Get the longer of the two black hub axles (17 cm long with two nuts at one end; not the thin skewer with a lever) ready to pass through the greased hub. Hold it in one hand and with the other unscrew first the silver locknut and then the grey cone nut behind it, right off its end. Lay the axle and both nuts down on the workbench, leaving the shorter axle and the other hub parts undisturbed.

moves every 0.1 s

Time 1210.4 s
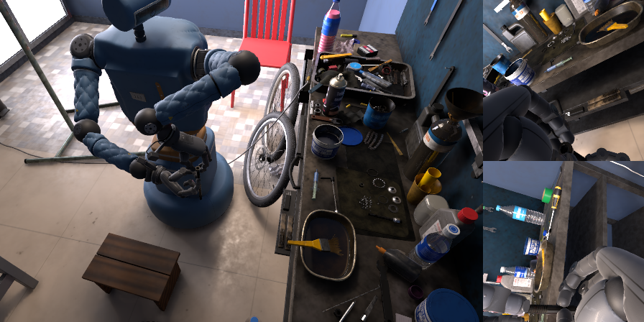C550 R467699396595478524532543415000t517536608i524552609m506545563r486543556e353700454 L465685396500600500401500483008t516465622i525439624m506441624r486458556e502618434

hold
hold
Lt502490497
Lt501496499i500502499m500502499
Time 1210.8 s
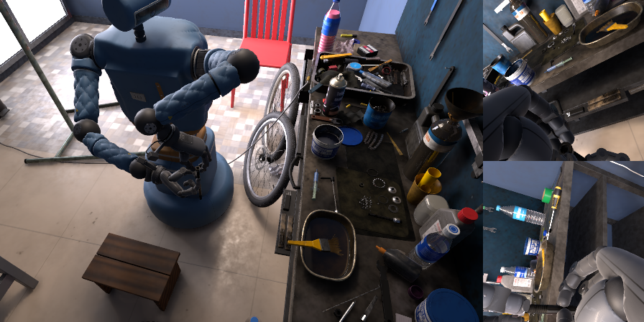C550 R467699396595478524532543415000t517536608i524552609m506545563r486543556e352700453 L465685396500600500401500484008t516465622i525439624m506441624r486458556e501617434

Lt500501500i500499500m500499500
L499499501500504500500
L499499501500522500500t500501500i500498500m500498500
L499498502499540500500t500502500i500498500m500497500
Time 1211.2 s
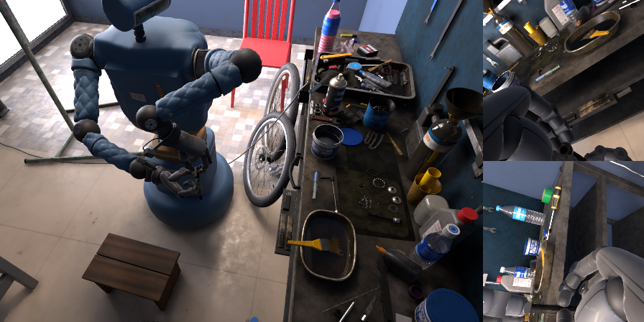C550 R467699396595478524532543415000t517536608i524552609m506545563r486543556e352700453 L465685396500600500400500498012t516467623i525438624m506439624r486458556e503617435

L499498503499548500500t500503500i500496500m500496500e526501514
L499498502500550500500t500504500i500497500
L499498502500550500500i500499500m500497500r500500501
L499499502500550500500i500499500r500501505
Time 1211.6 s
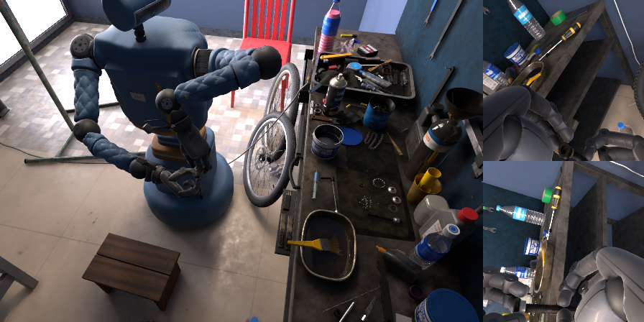C550 R467699396595478524532543415000t517536608i524552609m506545563r486543556e353700454 L465685396500600500433500574020t516471623i525435624m506435624r486458557e517619443

L499499502500550500500t500502501m500498501r500503506
L500498502500550500500i500498501r500502507
L500498502500549500500r500501505
L500498502499547500500t501501500r500500504
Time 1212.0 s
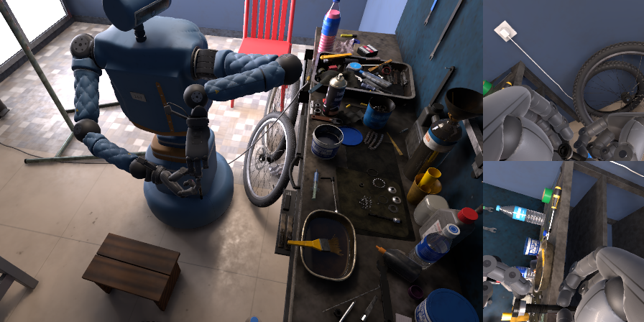C550 R467699396595478524532543415000t517536608i524552609m506545563r486543556e352700454 L465685397500600500502500600023t516473624i525433625m506433625r487460565e535633455

L500499502499543500500
L500499501500540500500
L500499501500539500500r500500501
L500498501500539500500
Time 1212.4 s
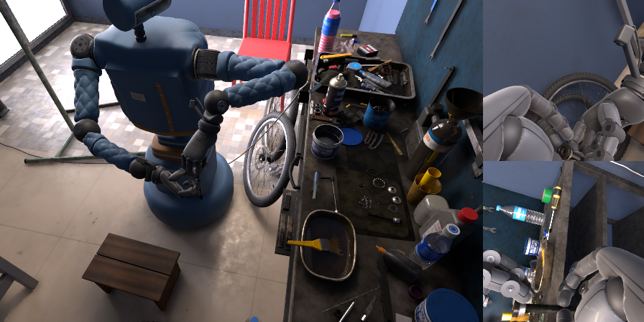C550 R467699396595478524532543415000t517536608i524552609m506545563r486543556e352700454 L465685397500600500553500585024t517473624i525433625m506433625r487460566e542642462

L500498501500539500500
L501499501499539499500
Re502501501 L500499501499540499500e493507484
L500498502500541500500e490509477
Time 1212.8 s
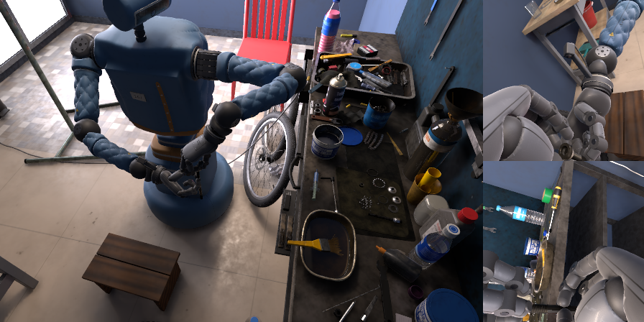C550 R467699396595478524532543415000t517536608i524552609m506545563r486543556e352700454 L466685397500600500592500540024t517473624i525433625m506433625r487460567e541645459

L500499502500544500500
L500498501499547500500
L499498501499549500500
L499499501500550499500
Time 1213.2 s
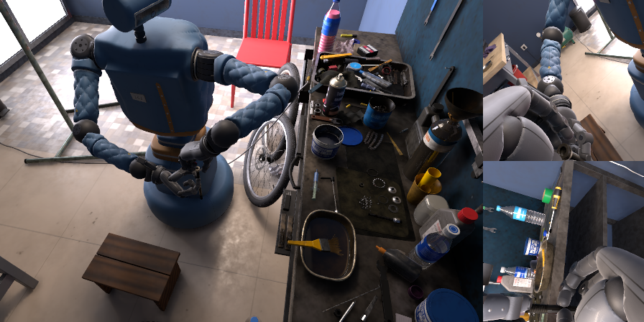C550 R467699396595478524531543415000t517536608i524552609m506545563r486543556e352700453 L466685397499600500593500462024t517473624i525433625m506433625r487460567e533645447

L499499500500551499500
L499499500499551499500e463491469
L499499501499550499500
L500498501499549499500e465495476
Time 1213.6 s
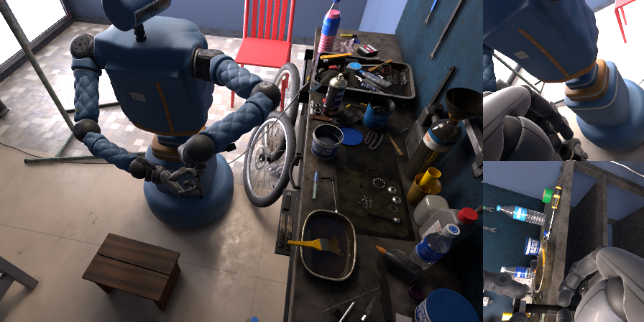C550 R467699396595478524532543415000t517536608i524552609m506545563r486543556e352700454 L466684396499600500548500412024t517473624i525433625m506433625r487460567e518643434

L499500500500546499500e467489481
L499499500500543499500e470473489
L499497501499543499500e471463497
L499497502499546500500e473465499
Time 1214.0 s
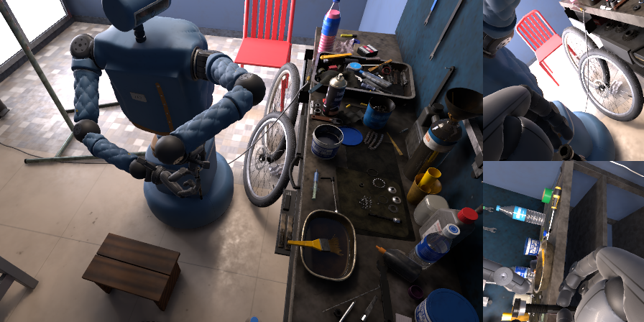C550 R467699396595478524532543415000t517536608i524552609m506545563r486543556e352700453 L466685396500600500482500402024t517473624i525433625m506433625r487460567e506632429

L499498501499538500500e480478499
L500499501500518500500
L500499501500504500500
hold
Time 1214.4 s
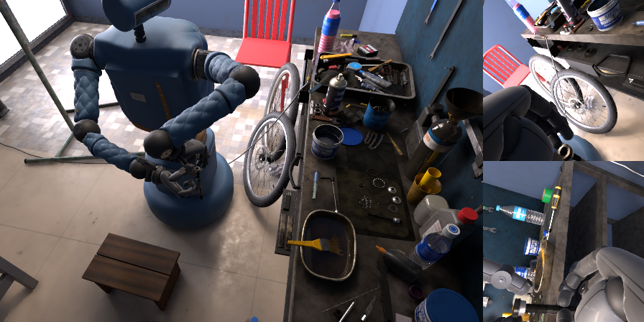C550 R467699396595478524532543415000t517536608i524552609m506545563r486543556e352700453 L466685396500600500449500414024t517473624i525433625m506433625r487460567e502627429

hold
Lt500495500i499506500m500506500
L499498502499499499500
Li499506500m500506500
L499498501500496500500t500496500i500504500
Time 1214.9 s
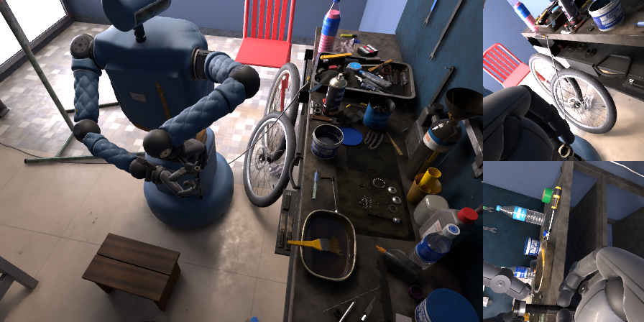C550 R467699396595478524532543415000t517536608i524552609m506545563r486543556e352700453 L466685396500600499450499413014t517469624i525438625m506439625r487460567e502626429

L499499501500477500500t500497499i500503499m500502499e502503500
L500499502500456500500t500492498i500505498m500505498r500500498
L501498502500447500500t501487496i499507497m500507497r500500497e517505506
L500499502500446501500t501488496
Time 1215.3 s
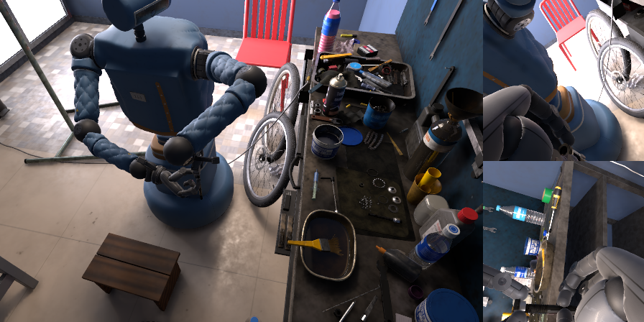C550 R467699396595478524532543415000t517536608i524552609m506545563r486543556e353700454 L466685396501600500514499401009t517467623i525441624m506442624r487460565e507628431

L499498503499446501500m500505498r500500497e534516513
L499498503500446500500t501489497r500500497e540522519
L500498502500446500500t501490497
L499498502500446500500r500500497
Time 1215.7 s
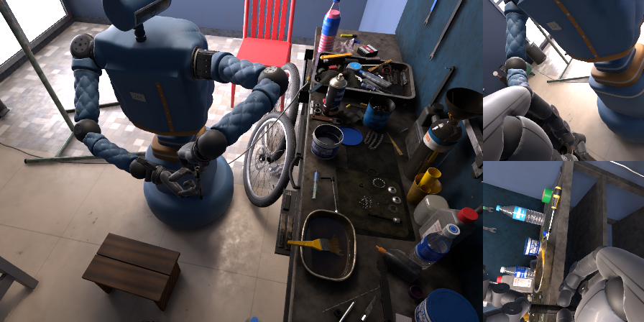C550 R467699396595478524532543415000t517536608i524552609m506545563r486543556e353700454 L466685396501600500583499444009t517467623i525441624m506442624r487460561e523634440

L499497503499446501500i500505499r500500497
L499497503499447500500m500504498
L499498502500452500500t502491498r500499498
L498498502500456501500r500499498
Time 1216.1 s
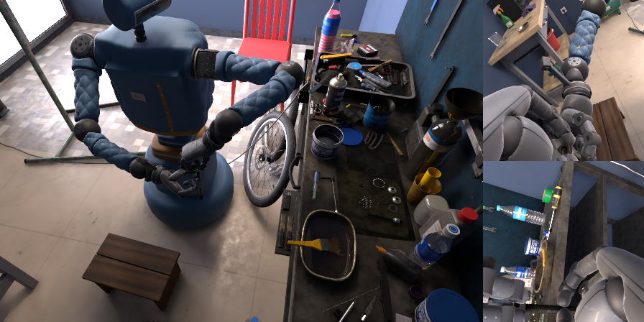C550 R467699396595478524532543415000t517536608i524552609m506545563r486543556e353700454 L466685397501600500599499517009t517467623i525441625m506442624r487459558e537639455

L498498502499459501500t501492498i500504499m500503499e513503521
L498498502499461500500t501493498r500499499
L498498502500462500500t500494498e506506508
L499499501500463501500t500495498i500503499m500502499r500498499
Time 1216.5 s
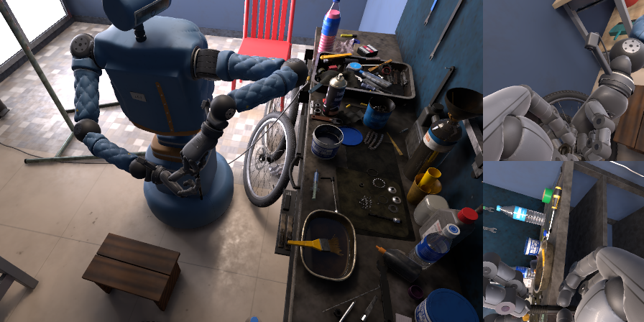C550 R467699396595478524532543415000t517536608i524552609m506545563r486543556e353700454 L465685397501600499572500569009t517467623i525441625m506441624r487458557e542641463

L499499501500463501500t500495499r500499500e499504497
L499498501500462500500t501496499
L499498501500460500500t501494499m500503499r500500501e489493484
L498497501500457500500
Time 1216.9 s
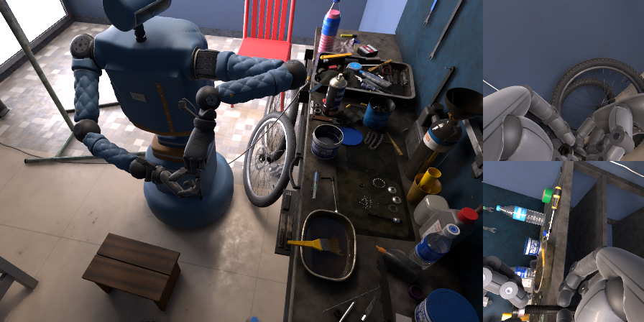C550 R467699396595478524532543415000t517536608i524552609m506545563r486543556e352700454 L465685397500600500521500598010t517467623i525441625m506441624r486457557e541641460

L498499501500454500500
L498499500500451500500e469473468
L499499500500449500500t501495499
L500498500500447500500t501496499m500502499e457474467
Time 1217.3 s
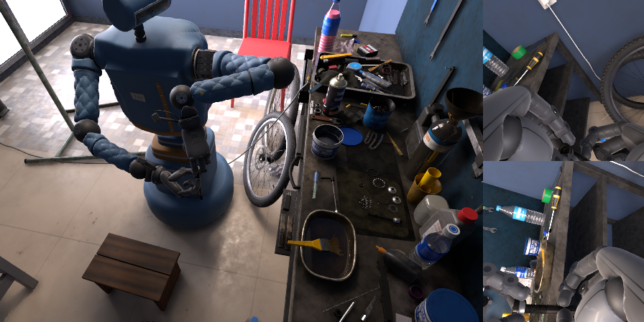C550 R467699396595478524532543415000t517536608i524552609m506545563r486543556e352700454 L465685396500600500449500586010t517467623i525441625m506441624r486457557e528630447

L499498501500446500500r500501501
L499499501500446500500t500497499i500502499e454480474
L500499501500446500500r500501502e457478482
L500498501500445500500e460480487
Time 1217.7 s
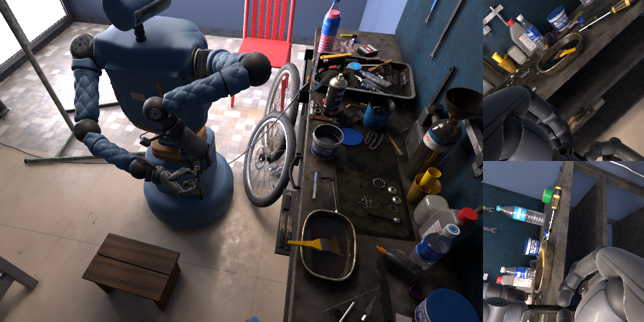C550 R467699396595478524532543415000t517536608i524552609m506545563r486543556e353700454 L465685396500600499402500520010t517467623i525440624m506441624r487458559e510621437

L500498501500451500500t500495498i500503499e464483491
L499498500500471500500t501493498i500504499m500503499r500500499
L499498501t501492498r500499498
L500499502500499500500t501491498i500505499m500504499
